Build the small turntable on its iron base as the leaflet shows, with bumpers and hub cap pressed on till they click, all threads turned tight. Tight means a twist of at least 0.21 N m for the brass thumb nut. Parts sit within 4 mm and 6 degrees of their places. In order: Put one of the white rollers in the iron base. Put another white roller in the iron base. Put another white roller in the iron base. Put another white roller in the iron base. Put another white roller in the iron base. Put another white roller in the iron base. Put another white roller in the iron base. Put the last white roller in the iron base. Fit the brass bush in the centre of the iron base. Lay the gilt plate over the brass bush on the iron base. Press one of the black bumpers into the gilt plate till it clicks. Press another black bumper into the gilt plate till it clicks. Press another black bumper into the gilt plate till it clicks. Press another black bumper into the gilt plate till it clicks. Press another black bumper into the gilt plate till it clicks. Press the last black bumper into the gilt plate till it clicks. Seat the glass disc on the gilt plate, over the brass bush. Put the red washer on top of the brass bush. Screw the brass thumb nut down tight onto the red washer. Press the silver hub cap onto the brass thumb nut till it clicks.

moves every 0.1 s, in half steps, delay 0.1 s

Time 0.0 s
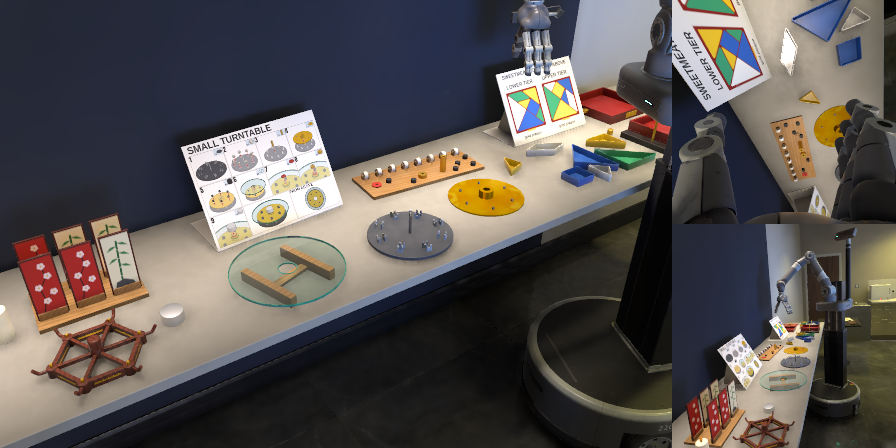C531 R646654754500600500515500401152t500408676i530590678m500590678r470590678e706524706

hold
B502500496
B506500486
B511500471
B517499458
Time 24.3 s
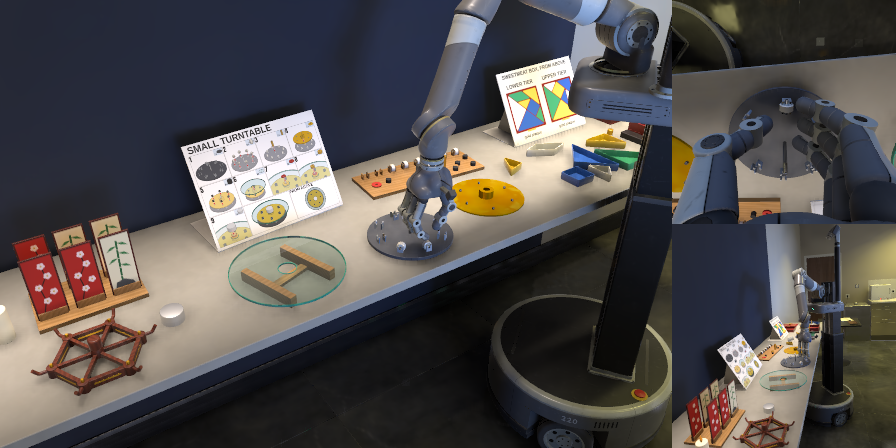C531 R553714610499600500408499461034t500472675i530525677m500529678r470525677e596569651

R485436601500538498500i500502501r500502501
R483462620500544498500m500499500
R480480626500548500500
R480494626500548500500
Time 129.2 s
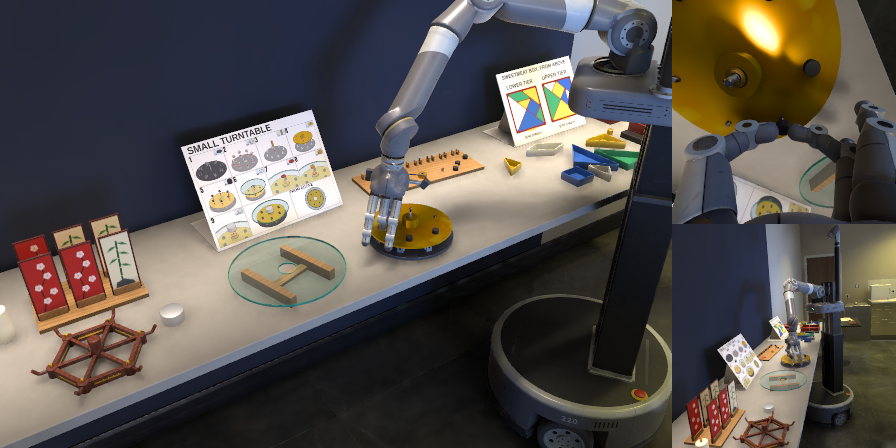C531 R525721618489599499476496403010t500481658i530600675m500515659r470596676e589587669

R498518500
R500518500
R500518500
R502518500
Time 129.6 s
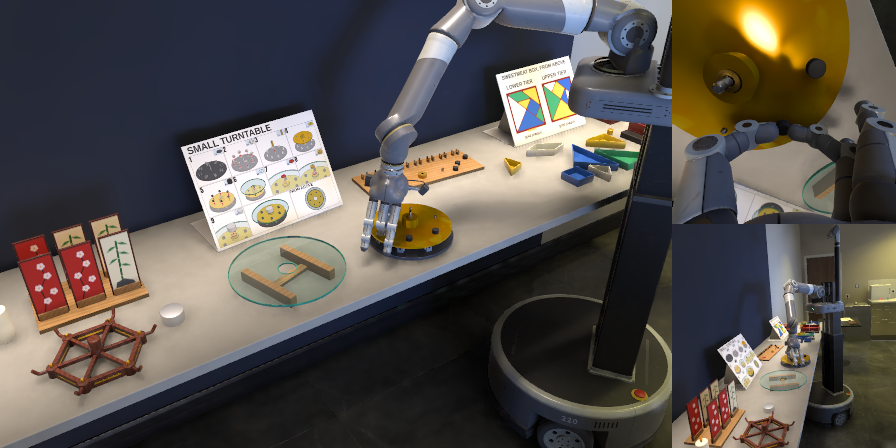C531 R525725618489599499474496403010t500481658i530600675m500515659r470596676e588590669

R504524497
hold
hold
hold
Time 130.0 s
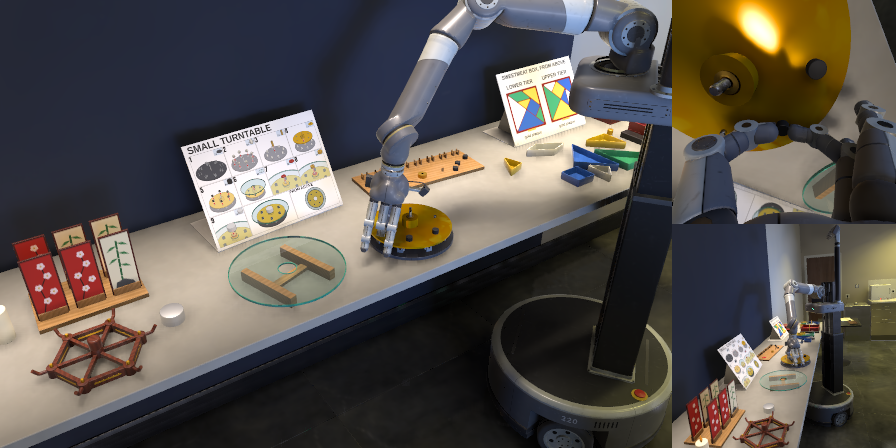C531 R525725618488599499474496403011t500481657i530600675m500515659r470596676e588591668

R502510498t500511494m500482490r500499500
R502500498500498498500t500502499m500496499r500499500
R502498498t500499500m500501500r500501500
R502494500500500500500t500498500m500503500r500501500
R504472501500502500500t500497500m500504500
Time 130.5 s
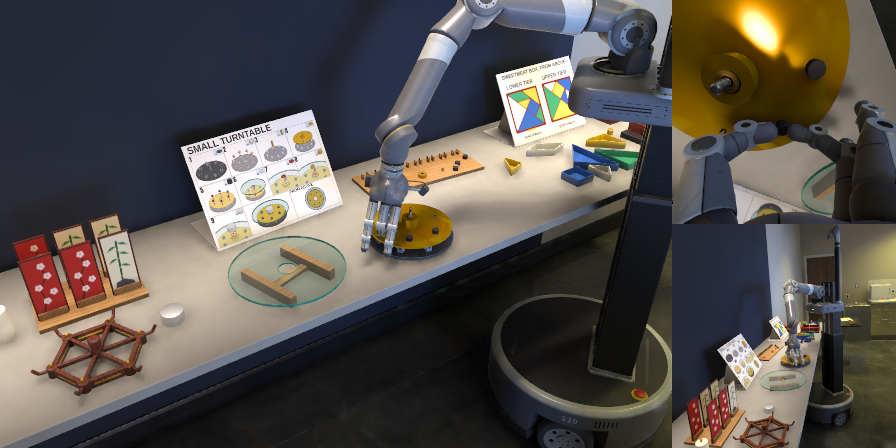C531 R525725618489599499475496403012t500479657i530600675m500515659r470596676e588590668

R508450511500508500500t500494500i500504497m500507500r500505497
R525444544500530498500t500495500i500513492m500507501r500515491
R544454579499552496500i500515490r500517490e523428546
R554470597497564495500i500515489m500503501r500516490e525436554
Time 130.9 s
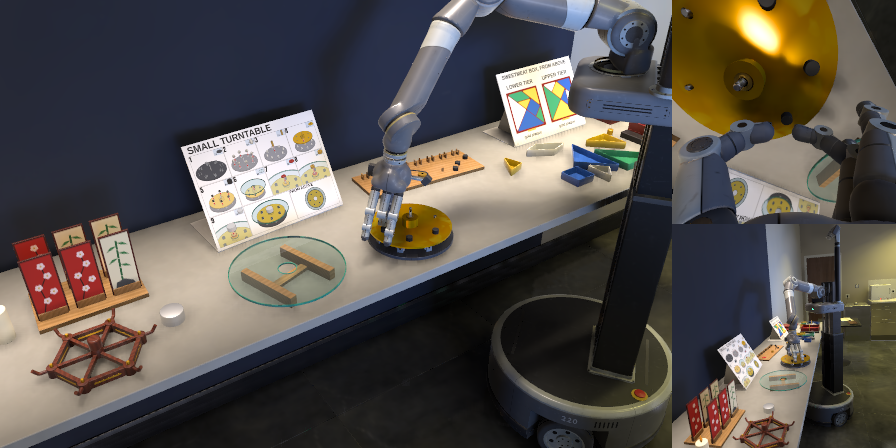C531 R528716622489599500465496406023t500475657i530604672m500521659r470602673e590581671

R559486601497568495500i500512490r500514489e526444550
R559496601497568495500i500510492r500510492e525454546
R558500599497568495500r500507494e525460544
R557500603497568496500r500504497e527462544
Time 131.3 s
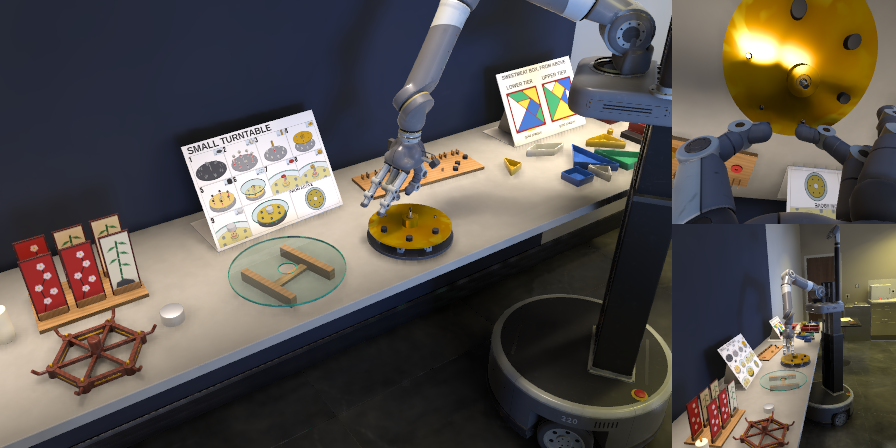C531 R541712643492600502424495435027t500473657i530621659m500524660r470620660e596568682

R559500603495568497500
R559500601495566497500r500501499
R558500599495566497500
R558500599496568499500
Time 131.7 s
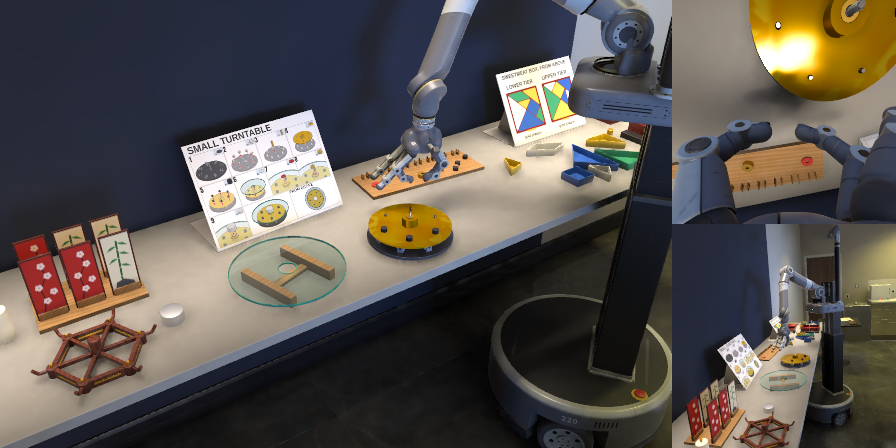C531 R554712666495600501402495482027t500473657i530624657m500524660r470625657e603559691

R559502601496568499500r500503497
R559500601496566501500
R559500601496566501500
R558500599496566501500
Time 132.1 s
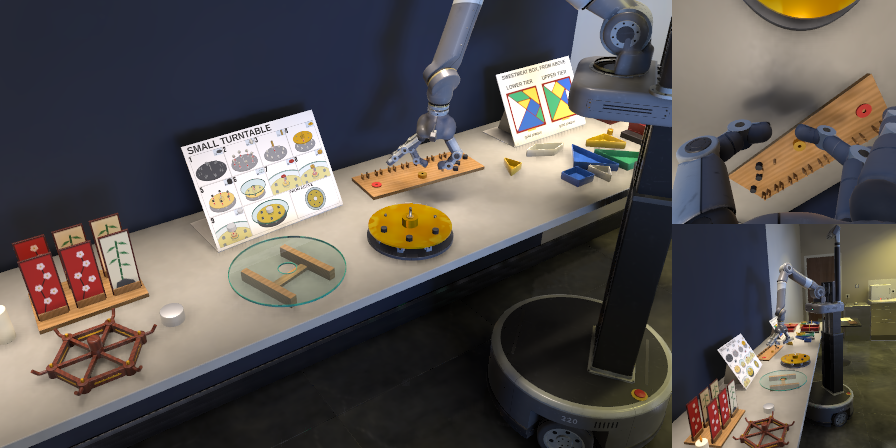C531 R567712688495600500406495534027t500473657i530624657m500524660r470622659e609553699

R558502599496566501500
R559500601496566503500
R559500601497566505500
R560502598497566505500
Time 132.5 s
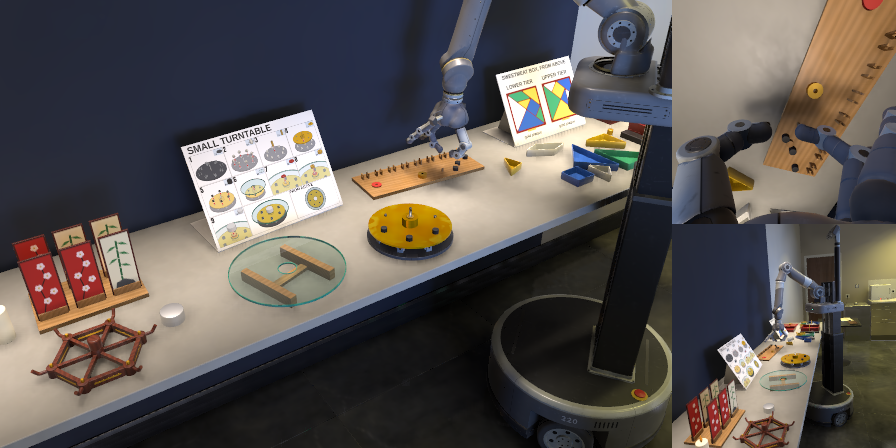C531 R580712710494600500435496576027t500473657i530624657m500524660r470623659e617550709

R558504597498566502500
R556510597498566502500
R552520590499560504500
R545534573501548504500
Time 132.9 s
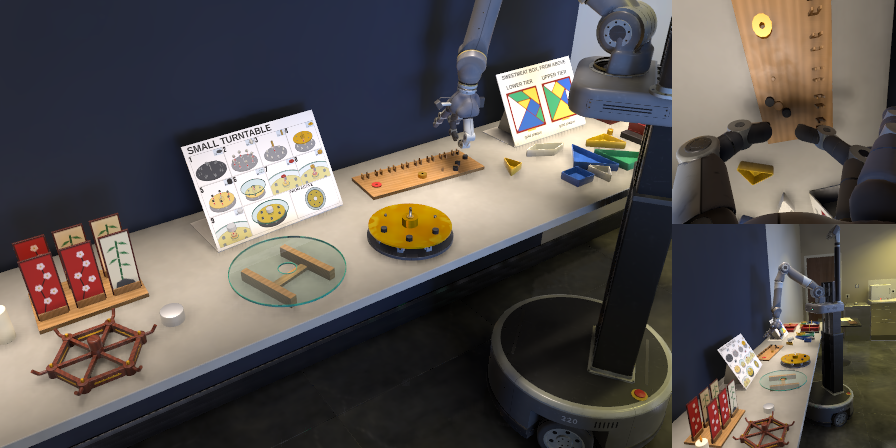C531 R593713731491600502482496598027t500473657i530624657m500524660r470623659e625550720

R531546553501536504500
R516546527502520502500
R506538509
R500522500
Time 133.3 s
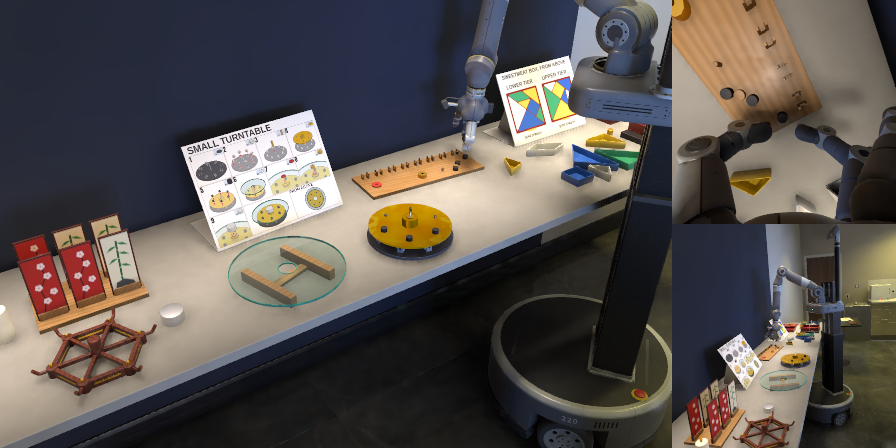C531 R600722743490599505510497599027t500473657i530624657m500524660r470623659e626557728

R500506500500500500500
hold
hold
R500514498
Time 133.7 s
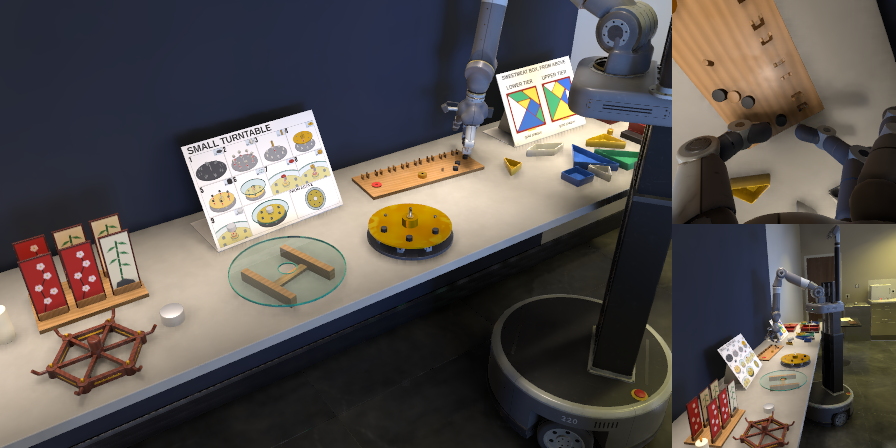C531 R600725744490599505511496599027t500473657i530624657m500524660r470623659e624560729

R502528498502500500500
R504532497
R502528498
R502520500
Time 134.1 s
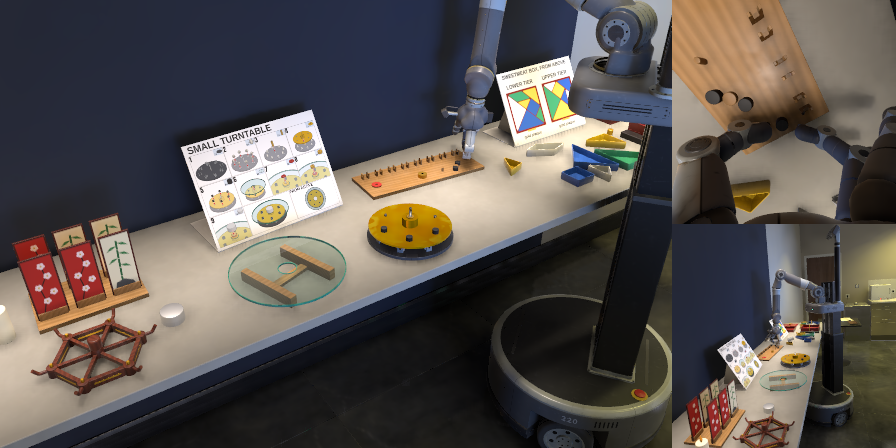C531 R601730743490599505511496599027t500473657i530624657m500524660r470623659e621564729

R500512500
hold
hold
hold
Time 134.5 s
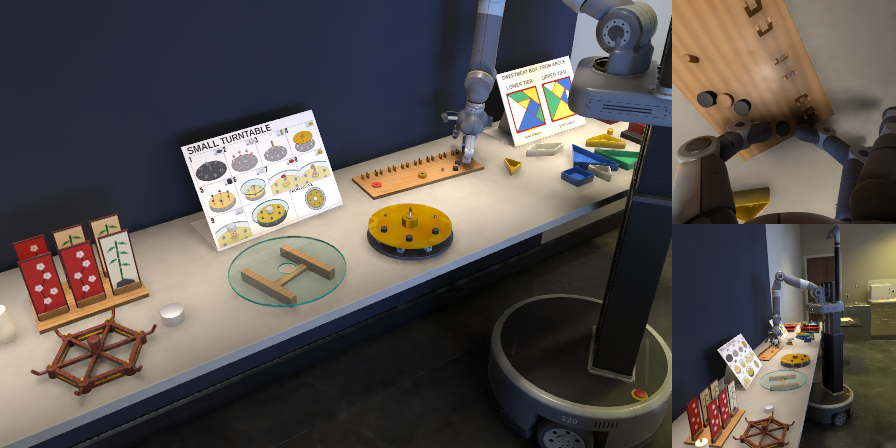C531 R601733743490599506511496599027t500473657i530624657m500524660r470623659e619566729

Rt500505501m500495500r500502498
hold
Rt500505500m500495500
Rt500504500m500495500
